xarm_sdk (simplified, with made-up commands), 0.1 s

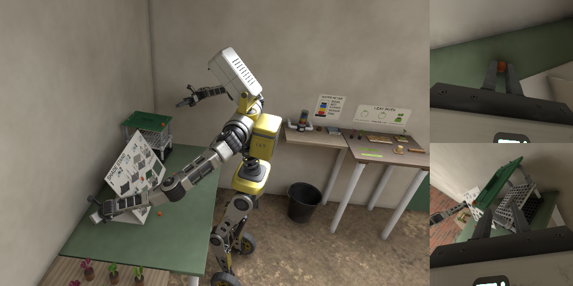R 558 -285 264, 45 88 -16, 75 -47 -47, 36. L 566 526 24, 65 -16 -74, -23 -97 0, 17. Base. Camera -225 1187 1073, 28 -79 -55, -93 -37 6
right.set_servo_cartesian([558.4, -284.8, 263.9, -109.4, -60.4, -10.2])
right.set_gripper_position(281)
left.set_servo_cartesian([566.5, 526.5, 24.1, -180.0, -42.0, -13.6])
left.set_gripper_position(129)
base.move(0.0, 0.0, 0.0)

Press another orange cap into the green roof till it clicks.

right.set_servo_cartesian([558.2, -284.8, 264.1, -109.4, -60.4, -10.2])
left.set_servo_cartesian([549.1, 544.5, 58.1, -180.0, -42.0, -16.6])
left.set_gripper_position(0)
base.move(0.1, 0.0, 0.0)
